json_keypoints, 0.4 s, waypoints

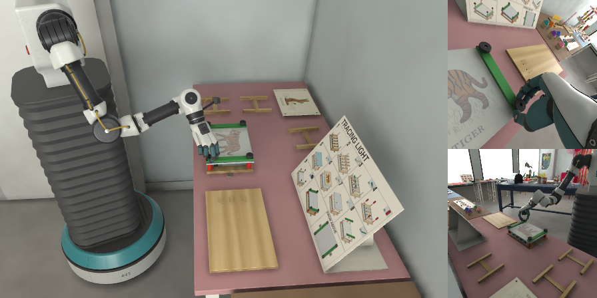R 408 -476 77, -1 0 -100, 17 -99 0, 20, tips 16 31 123, 23 67 125, 6 65 124, -10 40 64, -21 39 58. Base. Camera 51 -1410 906, 32 71 -62, 91 -40 1
{"arm": {"points": [409.5, -475.7, 197.1, 404.6, -456.2, 77.1, 411.3, -496.0, 77.2], "thumb": [16.3, 30.6, 123.1], "index": [23.1, 67.1, 124.8], "middle": [5.9, 64.8, 123.9], "ring": [-9.9, 40.1, 64.5], "little": [-21.5, 39.2, 58.3]}, "base": [0.0, 0.0, 0.000]}

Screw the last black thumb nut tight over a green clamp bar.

{"arm": {"points": [408.7, -477.3, 197.6, 391.3, -459.5, 77.7, 424.9, -495.3, 77.5], "thumb": [14.7, 24.3, 124.3], "index": [24.1, 68.3, 125.5], "middle": [6.5, 68.7, 126.0], "ring": [-9.9, 40.2, 65.9], "little": [-21.3, 39.3, 59.8]}}
